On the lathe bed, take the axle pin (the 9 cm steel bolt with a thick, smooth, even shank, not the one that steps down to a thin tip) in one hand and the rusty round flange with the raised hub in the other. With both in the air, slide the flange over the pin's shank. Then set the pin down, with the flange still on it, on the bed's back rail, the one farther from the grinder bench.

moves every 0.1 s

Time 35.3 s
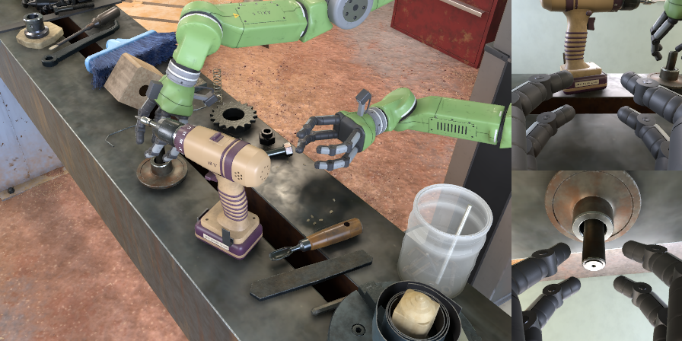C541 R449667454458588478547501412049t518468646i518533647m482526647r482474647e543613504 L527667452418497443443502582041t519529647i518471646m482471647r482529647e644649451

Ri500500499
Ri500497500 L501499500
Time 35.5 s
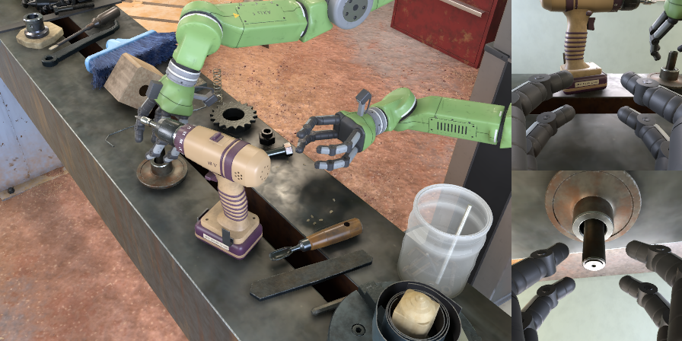C541 R449667454458588478547501412049t518468647i518534647m482530647r482470647e543613504 L527667452418497443443502582041t519529647i518471646m482471647r482529647e644649451

R502495501
R504490501t500497500i500501500m500504500r500496500
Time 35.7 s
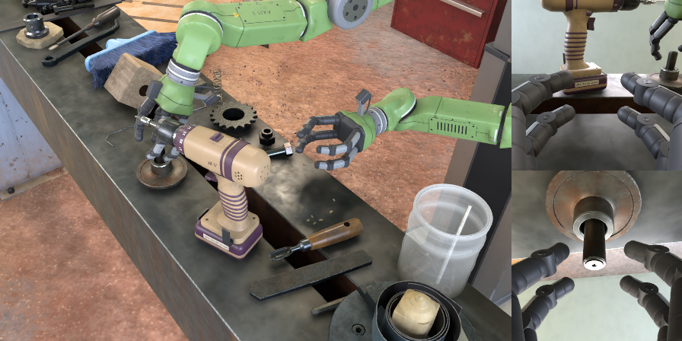C541 R449666455458588478547501412047t518469647i518532647m482530647r482469646e544613505 L527667452418497443443502582041t519529647i518471646m482471647r482529647e644649451

R507483503t500492500i500508500m500509500r500491500
R511478505t500489500i500511500m500512500r500488500e506496504 Le499501500
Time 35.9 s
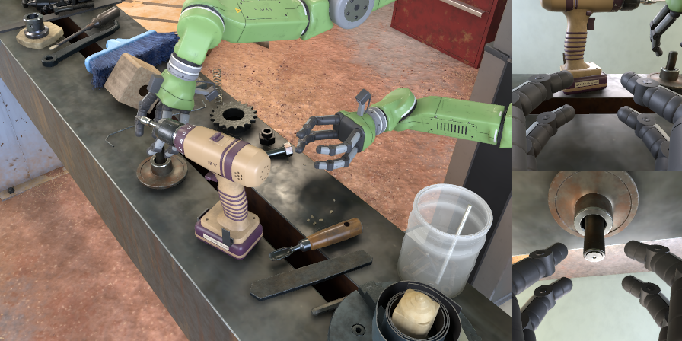C541 R450663455458588478547500412053t518465647i518534647m482534647r482466646e545613505 L527667452418497443443502582041t519529647i518471646m482471647r482529647e644649451

R517473509
R523473512
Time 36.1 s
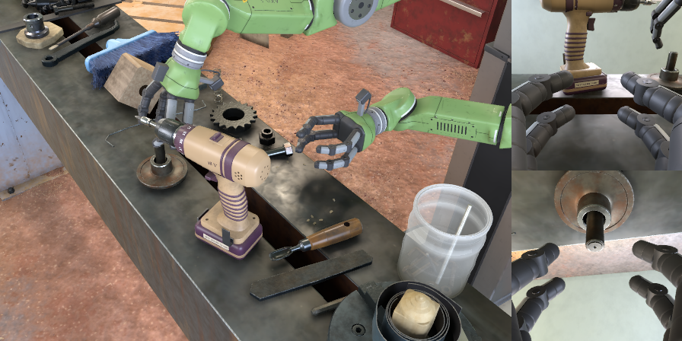C541 R453657457458588478547501412066t518458647i518541647m482541647r482459646e547613507 L527667452418497443443502582041t519529647i518471646m482471647r482529647e644650451

R523476512
R519480510
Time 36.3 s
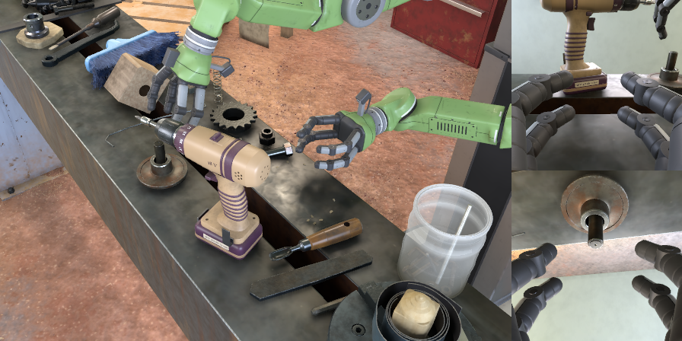C541 R458652460458588478547501412069t518457647i518542647m482543647r482457646e551615509 L527667452418497443443502582041t519529647i518471646m482471647r482529647e644650451

R513487507
R508492504
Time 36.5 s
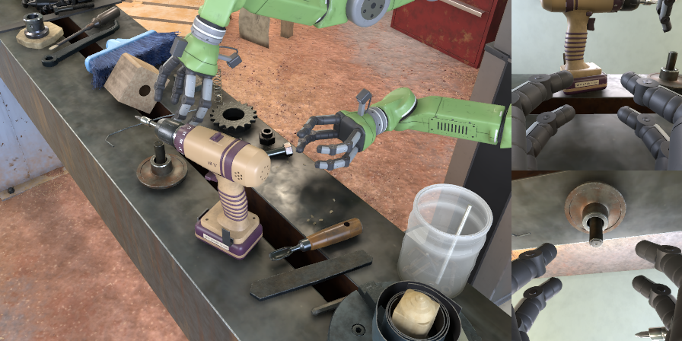C541 R461648461458588478547501412069t518457647i518542647m482543647r482457646e553615510 L527667452418497443443502582041t519529647i518471646m482471647r482529647e644650451

hold
hold
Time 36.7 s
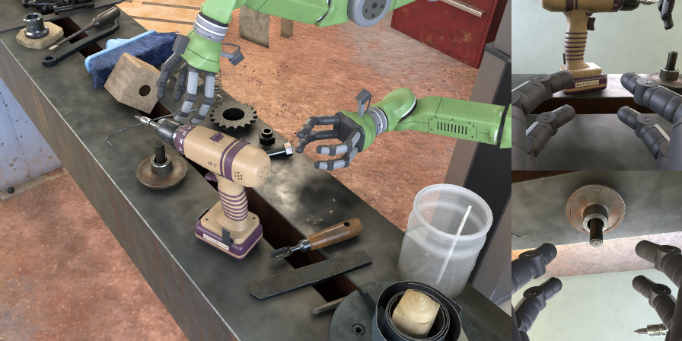C541 R462648462458588478547501412069t518457647i518542647m482543647r482457646e554615510 L527667452418497443443502582041t519529647i518471646m482471647r482529647e644650451

hold
hold
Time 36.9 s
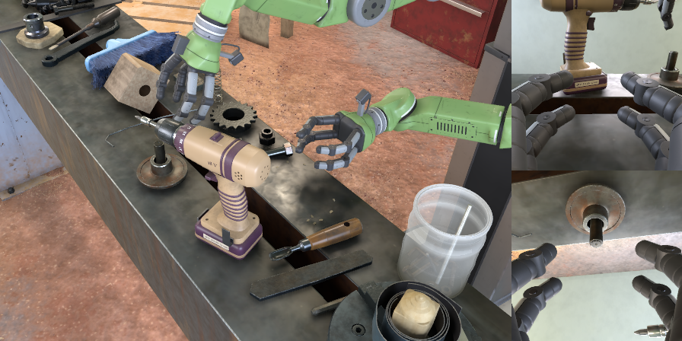C541 R462648462458588478547501412069t518457647i518542647m482543647r482457646e554615510 L527667452418497443443502582041t519529647i518471646m482471647r482529647e644650451

hold
hold
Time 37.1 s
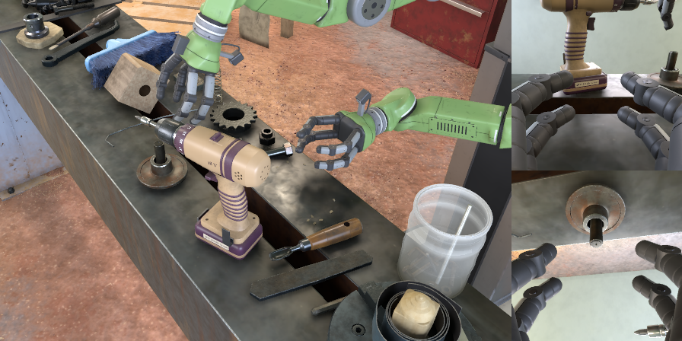C541 R462648462458588478547501412069t518457647i518542647m482543647r482457646e554615510 L527667452418497443443502582041t519529647i518471646m482471647r482529647e644650451

hold
hold
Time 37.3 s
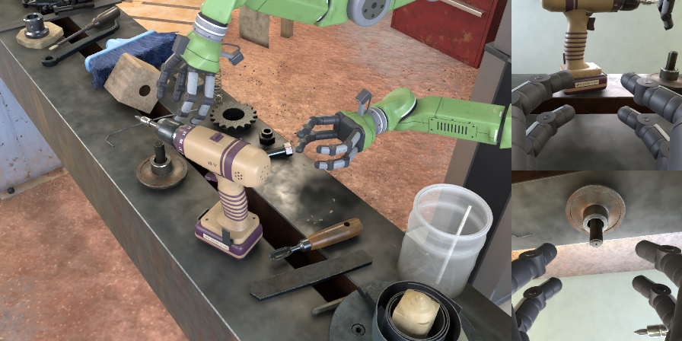C541 R462648462458588478547501412069t518457647i518542647m482543647r482457646e554615510 L527667452418497443443502582041t519529647i518471646m482471647r482529647e644650451

hold
hold
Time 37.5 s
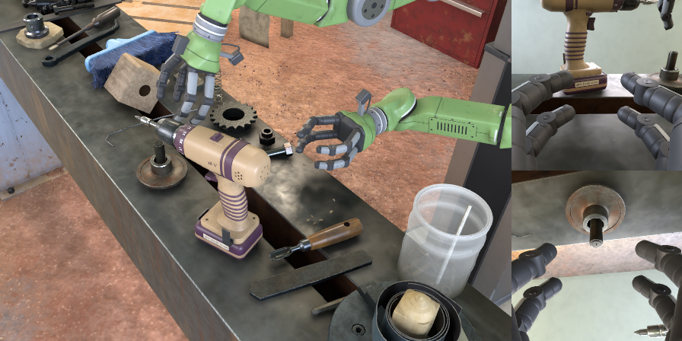C541 R462648462458588478547501412069t518457647i518542647m482543647r482457646e554615510 L527667452418497443443502582041t519529647i518471646m482471647r482529647e644650451

done
